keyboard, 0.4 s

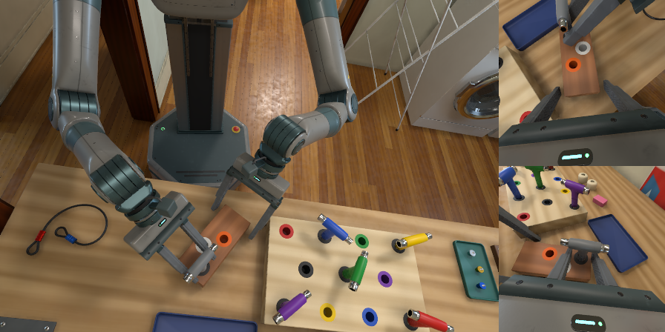R -12 649 104, 58 70 -43, -59 0 -81, 48. L 62 684 222, -30 86 -42, -81 0 59, 107. Camera 714, 13 87 48, 99 -14 0

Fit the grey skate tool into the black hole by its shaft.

R> a16 r20 w12 L> d1 r4 w1
